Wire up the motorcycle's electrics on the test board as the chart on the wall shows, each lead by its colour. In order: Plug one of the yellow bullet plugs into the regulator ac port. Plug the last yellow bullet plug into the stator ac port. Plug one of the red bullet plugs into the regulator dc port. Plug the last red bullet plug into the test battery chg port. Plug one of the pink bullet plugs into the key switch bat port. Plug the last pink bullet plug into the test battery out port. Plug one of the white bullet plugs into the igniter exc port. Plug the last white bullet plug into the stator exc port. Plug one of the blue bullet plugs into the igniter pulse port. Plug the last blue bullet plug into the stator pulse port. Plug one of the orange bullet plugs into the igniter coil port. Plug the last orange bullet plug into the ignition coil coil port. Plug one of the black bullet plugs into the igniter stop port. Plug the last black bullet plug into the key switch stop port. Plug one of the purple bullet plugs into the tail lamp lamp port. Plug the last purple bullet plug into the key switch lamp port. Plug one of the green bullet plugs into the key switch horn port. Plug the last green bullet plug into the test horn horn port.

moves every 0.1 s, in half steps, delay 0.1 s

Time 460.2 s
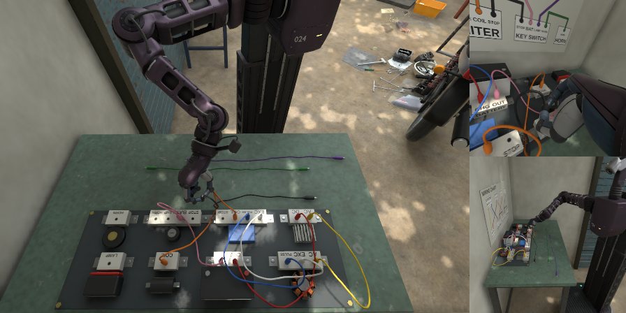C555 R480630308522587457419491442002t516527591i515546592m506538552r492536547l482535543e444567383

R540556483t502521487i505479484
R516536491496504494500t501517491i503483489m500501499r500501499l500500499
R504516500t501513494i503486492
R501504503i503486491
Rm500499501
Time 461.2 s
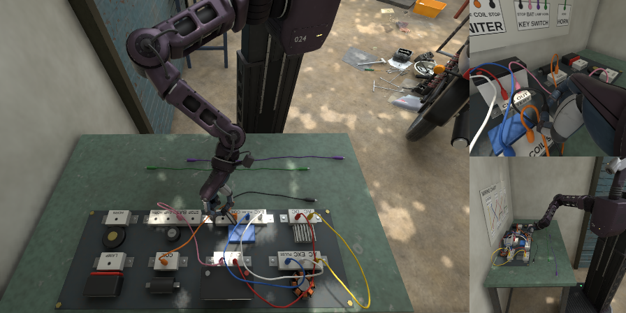C555 R489640304530579447413500450002t514527591i515545593m506538553r492537546l481535542e451572373

hold
R500508500
R499516502499500502500
R497522501
R499520502497500503500
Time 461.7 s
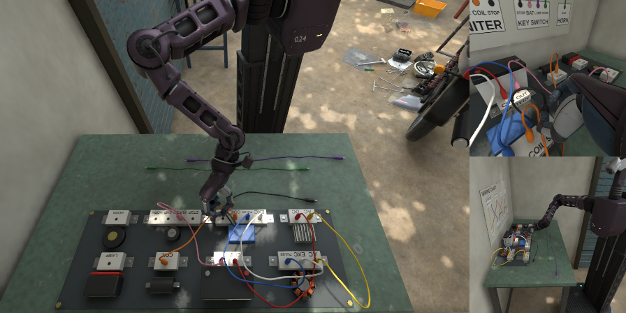C555 R489641304530579446413500450002t514527591i515545593m506538553r492537546l481535542e451573373

R499518502
R499518502
R499516502
R501514503
R502512501
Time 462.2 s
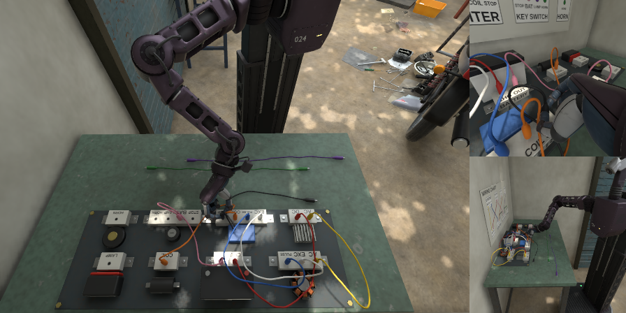C555 R489646304529578445413498451002t514527591i515545593m506538553r492537546l481535542e452575372

R501512503
Rt502517492i504484489r500500501l500500501
R502508501t502519490i504482487
Rt502521488i505481485
Rt502523486i505479483
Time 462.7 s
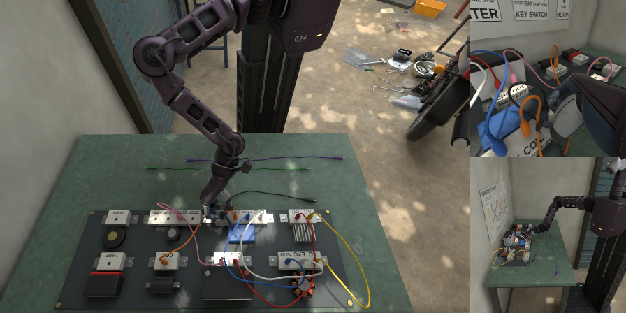C555 R488648304529578445413498451002t515527591i515545593m506538553r492537547l481535542e453576372

Rt503525484i506478480
Rt503526483i506477479
R504508501
R504512501
R504516501
